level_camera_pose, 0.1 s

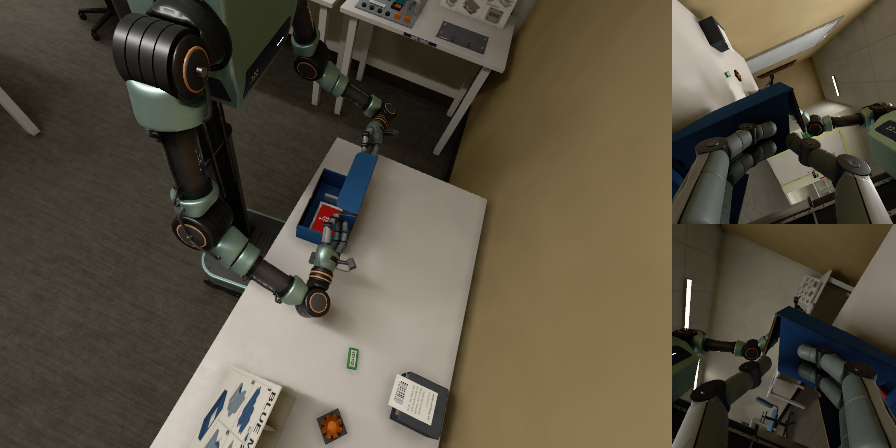R 111 749 435, 27 -9 96, 44 89 -4, 28, tips 0 -22 146, 12 23 146, -12 23 146. L 198 749 694, -37 -8 -93, -38 -90 23, 9, tips 0 11 141, 12 -16 144, -12 -15 144. Base. Camera 1753, 12 86 49, 99 -14 0
R528687359527491596544589496028t500500500i500500500m500500500 L549687424463492407462410523009t500500500i500500500m500500500 B500500500

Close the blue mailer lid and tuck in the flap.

R530687359531487594507599511024t500499500i500499500m500498500 L551687423467488406501401513028t500512504i500493503m500492504
